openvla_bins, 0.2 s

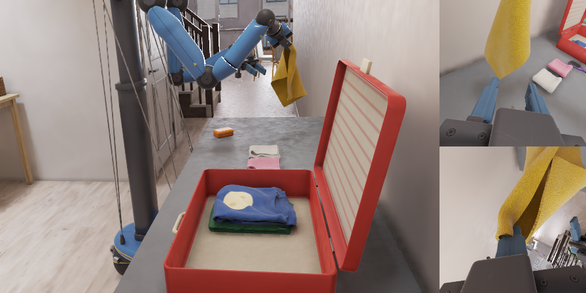R 295 -433 1702, 53 26 81, -76 56 32, 3. L 190 -356 1893, 53 58 -62, -83 21 -51, 44. Base. Camera 574, -4 -95 -32

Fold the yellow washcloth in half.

128 128 128 128 128 128 1 128 128 128 128 128 128 119 128 128 128
